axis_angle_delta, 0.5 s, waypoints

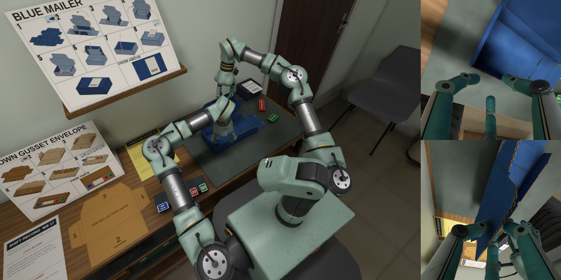R 602 -176 237, -6 23 -97, -98 15 10, 0, tips 0 -7 146, 7 4 145, -2 6 145. L 478 -101 127, 18 -12 -98, 85 -48 22, 44, tips 0 30 147, 26 -15 147, -26 -15 146. Base. Camera -42 234 862, 57 -29 -77, -52 -85 -6

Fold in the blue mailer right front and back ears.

right position: 0.0 0.1 -0.4; rotation: 0.44 0.90 -0.02 0.7; gripper: 4.0; thumb: 0.1 2.6 -1.7; index: -3.3 -1.9 -3.3; middle: 3.3 -2.5 -4.2
left position: -0.1 -3.3 -5.2; rotation: -0.23 0.34 0.91 30.5; gripper: 4.5; thumb: 0.0 0.0 0.0; index: 0.0 0.0 0.0; middle: 0.0 0.0 0.0
base: 0.0 0.0 0.0
